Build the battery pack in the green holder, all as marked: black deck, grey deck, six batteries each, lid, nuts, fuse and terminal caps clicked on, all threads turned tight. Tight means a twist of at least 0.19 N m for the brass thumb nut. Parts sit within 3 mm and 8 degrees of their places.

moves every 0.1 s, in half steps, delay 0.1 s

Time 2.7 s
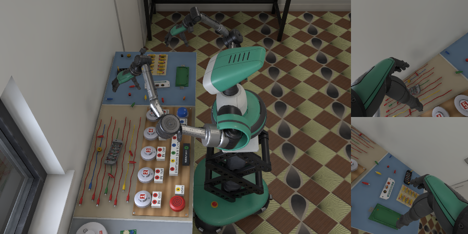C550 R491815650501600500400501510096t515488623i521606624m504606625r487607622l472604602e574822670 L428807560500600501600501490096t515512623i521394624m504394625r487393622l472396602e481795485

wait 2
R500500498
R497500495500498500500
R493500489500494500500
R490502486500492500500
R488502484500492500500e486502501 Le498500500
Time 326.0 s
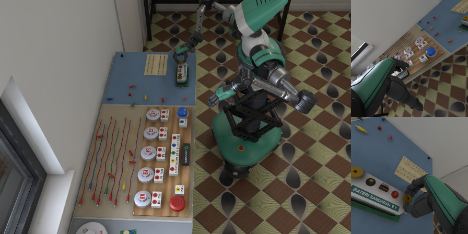C550 R496874682500600500401500514022t513528624i524565625m505566625r490543556l478542551e539814762 L548829549499600500600501495096t515512623i521394624m504394625r487393622l472396602e647817537

hold
Rt501497500r500499502l500499502
Rr500499504l501498503
Rt502499500m501500500r500497505l501498505
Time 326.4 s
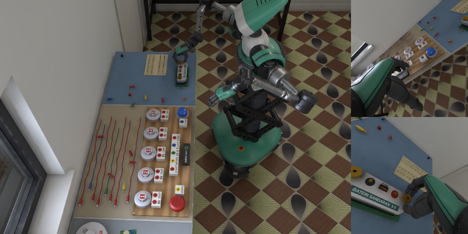C550 R496874682500600500401500514028t513526624i524568625m505568625r490542556l478542551e540814762 L548829549499600500600501495096t515512623i521394624m504394625r487393622l472396602e647817537

R500498500r500499506
hold
Rr500500504l500500502
R502498500
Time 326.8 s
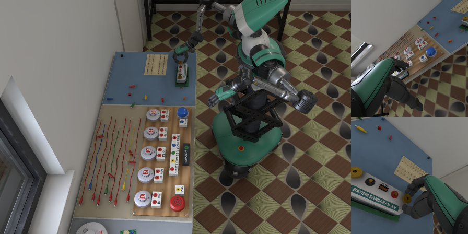C550 R496874682500600500401500514029t515525624i524568625m506568625r490540563l479540556e540814762 L548829549499600500600501495096t515512623i521394624m504394625r487393622l472396602e647817537

Rl500500502
Rr500500501l500500502
R500486500
R500464500
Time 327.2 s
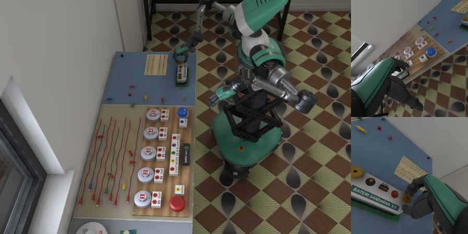C550 R496874682500600500401500514029t515525624i524568625m506568625r490540565l478539558e540813762 L548829549499600500600501495096t515512623i521394624m504394625r487393622l472396602e647817537

R500450500
R500446500
R500460500
hold
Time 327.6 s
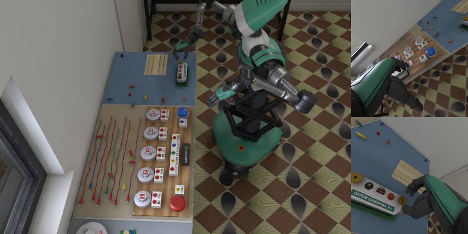C550 R496865682500600500401500514029t515525624i524568625m506568625r490540566l478539559e540811763 L548829549499600500600501495096t515512623i521394624m504394625r487393622l472396602e647817537

R500496500
hold
hold
B503500504
B510500515
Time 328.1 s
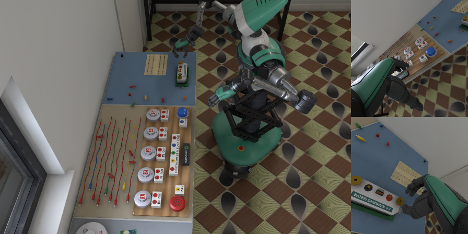C550 R496863682500600500401500514029t515525624i524568625m506568625r490540566l478539559e540810763 L548829549499600500600501495096t515512623i521394624m504394625r487393622l472396602e647817537

B520501530
B529502542
B535503550
B536503554
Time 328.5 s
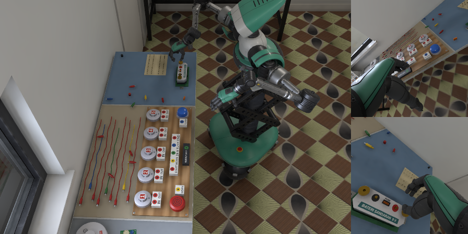C550 R488862672499600500400499506029t515525624i524568625m506568625r490540566l478539559e526810755 L550828543499600499600501503096t515512623i521394624m504394625r487393622l472396602e649817538

B535503553
B530502546
R504496501500500500500 B523501534
B513501520
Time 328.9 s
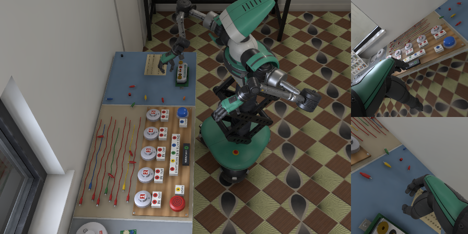C550 R473863647500600500400500491029t515525624i524568625m506568625r490540566l478539559e499810736 L553829529499600499598501517096t515512623i521394624m504394625r487393622l472396602e653817540

hold
R505498505
hold
hold
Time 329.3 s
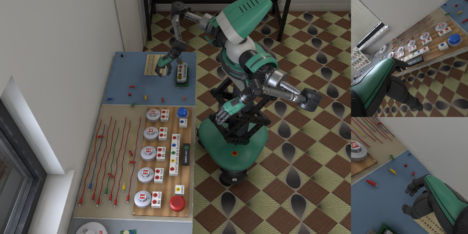C550 R471863641500600500401500488029t515525624i524568625m506568625r490540566l478539559e493810730 L555829526499600499598501521096t515512623i521394624m504394625r487393622l472396602e654817540

hold
hold
hold
hold
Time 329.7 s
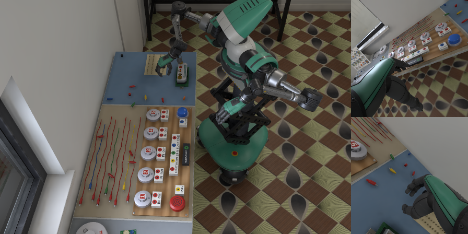C550 R471863642500600500401500488029t515525624i524568625m506568625r490540566l478539559e493810731 L555829526499600499598501521096t515512623i521394624m504394625r487393622l472396602e654817540

Ri500501500
Rt500497501i499505502m500498498
Rt500487502i498517503m499485488
Rt500474501i496528501m499477470
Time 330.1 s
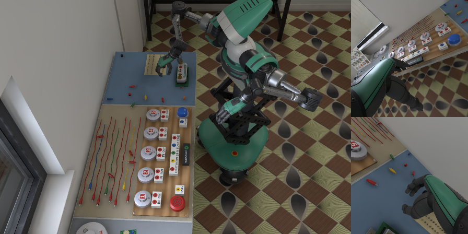C550 R471863642500600500401500488030t515524624i524570625m506568625r490540566l478539559e493810731 L555829526499600499598501521096t515512623i521394624m504394625r487393622l472396602e654817540

Rt500468498i495530497m500478460
Rt500475497i494521496m501490467
Ri495510497m501498479
Rm500500490
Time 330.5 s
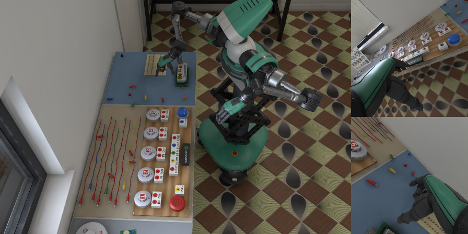C550 R471863642500600500401500488065t515493624i518602625m506543585r490540566l478539559e493810731 L555829526499600499598501521096t515512623i521394624m504394625r487393622l472396602e654817540

Rm500500495
R502500500500498500500t500502501i499498501
R507500494500484500500t500507502i499493502
R514500488500466500500t501511501i500489501
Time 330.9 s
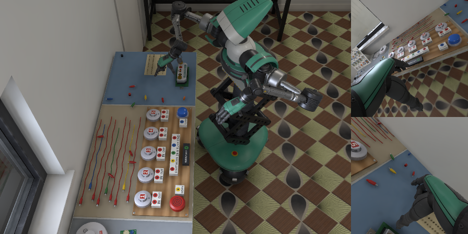C550 R471863642500600500401500487071t515488623i515605624m506543575r490540566l478539559e493810731 L555829526499600499598501521096t515512623i521394624m504394625r487393622l472396602e654817540

R520498481500448500500t500513501i500487501
R523498476500436500500t500510500i500489500
R526498473498428500500i500489500
R529498475498428500500t500504498i500489500
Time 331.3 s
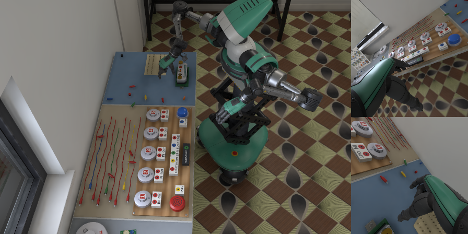C550 R475863638500600501411501455050t515502626i515591626m506543575r490540566l478539559e496812735 L555829526499600499598501521096t515512623i521394624m504394625r487393622l472396602e654817540

R529500475500428500500t500508500i500489500e510504516
R526500473500428500500t500511500i500489500e505496505
R526500473500428498500t500511500i500488500
R527496475498428499500t500509500i500487500
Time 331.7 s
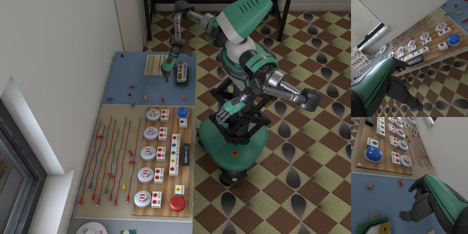C550 R481863632500600501445501416035t515510625i515577626m506543575r490540566l478539559e498813738 L555829526499600499598501521096t515512623i521394624m504394625r487393622l472396602e654817540

R529504476498428500500t500509500i500492500
R526504473498428500500t500510500i500494500
R526510473500428500500t500511500i500496500
R526514473500428500500t500502499i500495499
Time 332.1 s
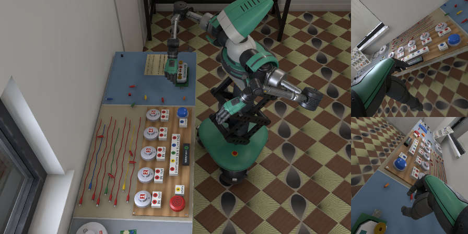C550 R487863627500600501494501400018t515522625i515566626m506543575r490540566l478539559e495814735 L555829526499600499598501521096t515512623i521394624m504394625r487393622l472396602e655816541

R529520475500428500500t501511497i502486496m500500498r500500498l501500499e469508450
R529524475500428500500t500504500i500500499m500501500r499500500l501500500e469506442
R527530475502428500500t501508499i501495499m500500499
R527528475500428500500t501515496i502489496m500500497r500501498l500500498
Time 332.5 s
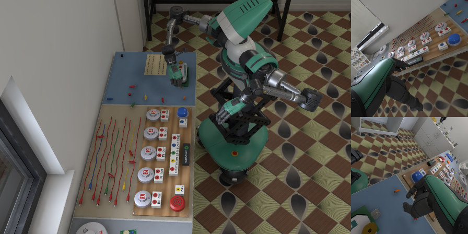C550 R493868622500600501545501411003t515531623i516555623m506543573r490540565l479539559e489816724 L555829526499600499598501521096t515512623i521394624m504394625r487393622l472396602e654817540

R529538476500428500500t500498500i499504501m500500501r500500501l500500501
R527534475500428500500t499495501i498509502m500500501
R522528478500438500500t499492503i498511503e484514426
R517522484500452500500e490506443
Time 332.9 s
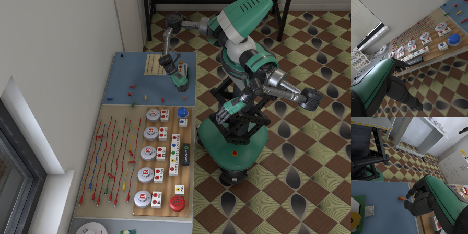C550 R498874617500600501584501445002t515534623i516558624m506544574r490540566l479539559e484821709 L555829526499600499598501521096t515512623i521394624m504394625r487393622l472396602e654816540

R508512492500474502500
R503504497500490502500
hold
hold
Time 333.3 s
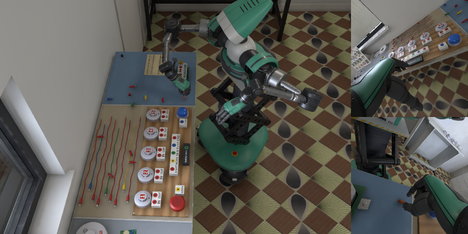C550 R500877614499600502594501466007t515531625i515562625m506544574r490540566l479539560e483822701 L555829526499600499598501521096t515512623i521394624m504394625r487393622l472396602e654817540

R500520502
R502538501500500498500
R502544501
R500534500
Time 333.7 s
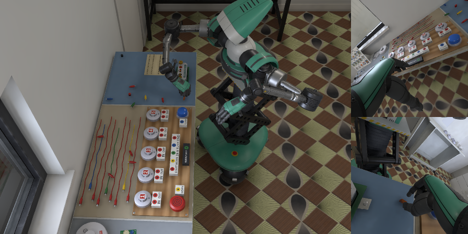C550 R501881615500600502594501466007t515531625i515562625m506544574r490540566l479539560e483824701 L555829526499600499598501521096t515512623i521394624m504394625r487393622l472396602e654817540

R500520500
hold
hold
hold
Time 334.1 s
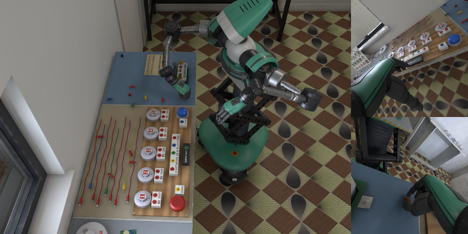C550 R501886615500600502594500466007t515531625i515562625m506544574r490540566l479539560e483826701 L555829526499600499598501521096t515512623i521394624m504394625r487393622l472396602e654817540

Rt500508499i500496500
hold
Rt500507500i500495500
Rt500504500i500495500
Rt500503500i500495500
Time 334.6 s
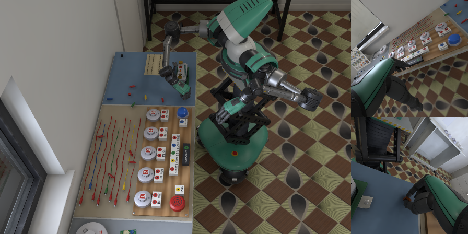C550 R501886615500600501594500466000t515538624i516558625m506544574r490540566l479539560e483826701 L555829526499600499598501521096t515512623i521394624m504394625r487393622l472396602e654817540

Rt500501500i500497500
Rt501507498i501493498m500500499r500500499l500500499
Rt501514495i502488495m500500497r500500497l500500497
Rt502518493i503484493l501500497
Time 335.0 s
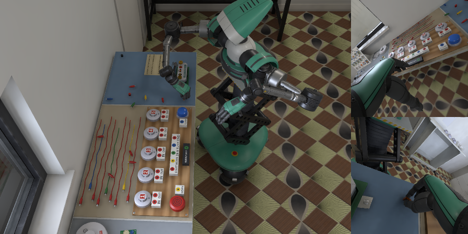C550 R501886615500600501594500466000t515538625i516556626m506544574r490540566l479539560e483826701 L555829526499600499598501521096t515512623i521394624m504394625r487393622l472396602e654817540

Rm500500497r500500497
Rt502518493i503483493m500500497r500500497l501501498
R500498500m500500497l501500498
R500490500m500500497r500500497l500500498
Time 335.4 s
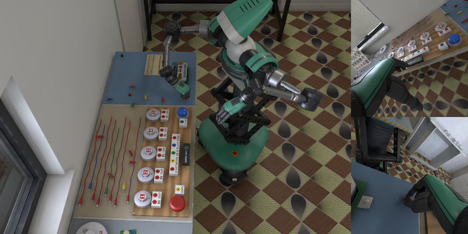C550 R501886615500600501594500466000t515540624i516555625m506544570r490540563l479540557e483826701 L555829526499600499598501521096t515512623i521394624m504394625r487393622l472396602e654817540

R500480500m500500497r500500497l500500498
R500464510500498500500
R498448525500496500500t503517493m500500497r500501497l500501498e501474522
R494438553500492500500e505468546
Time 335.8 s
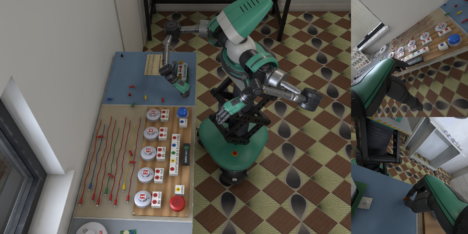C550 R501882615500600501594500466000t514540624i516555625m506544567r490540559l479540554e483825701 L555829526499600499598501521096t515512623i521394624m504394625r487393622l472396602e654817540

R491434582500486500500e512472567
R489442608500480500500m500501498r500501499l500501498e520480584
R488458620502478500500e530486589
R487476627502478500500e536496590
